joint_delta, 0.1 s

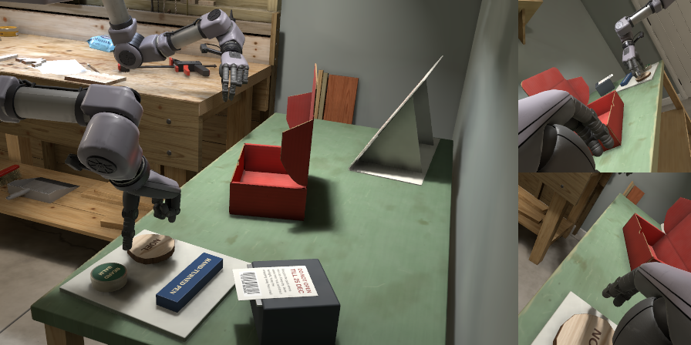R joints 2 48 88 84 -80 -77, 402 -454 54, 0 1 -100, 31 95 1, 96, tips 15 -12 123, 26 106 124, 5 106 125, -11 40 66, -27 37 59. L joints 3 21 115 76 -85 -50, 425 173 143, 3 -38 -92, -31 88 -37, 33, tips 15 -23 124, 23 -70 125, 5 -71 126, -11 -40 66, -27 -38 60. Torso joints 694. Base. Camera 674 -1226 515, -9 92 -39, 99 12 5

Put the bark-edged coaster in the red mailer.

R511469463471499469500t500500500i500500500m500500500r500500500l500500500 L500500500501500500499t500500500i500500500m500499500r500500499l500500500 B500500500
